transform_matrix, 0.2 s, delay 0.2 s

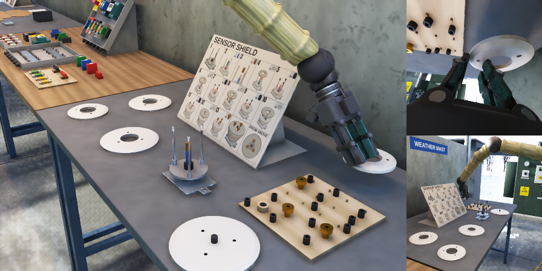R 773 -712 104, -22 -60 -77, 87 -48 13, 30. Camera -137 -812 555, 78 44 -43, 49 -87 0
matrix: 0.444 0.869 -0.218 0.773 0.638 -0.477 -0.604 -0.712 -0.629 0.130 -0.766 0.104; gripper: 0.030

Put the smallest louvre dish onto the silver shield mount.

matrix: 0.672 0.582 -0.458 0.757 0.391 -0.804 -0.449 -0.678 -0.629 0.123 -0.767 0.154; gripper: 0.020
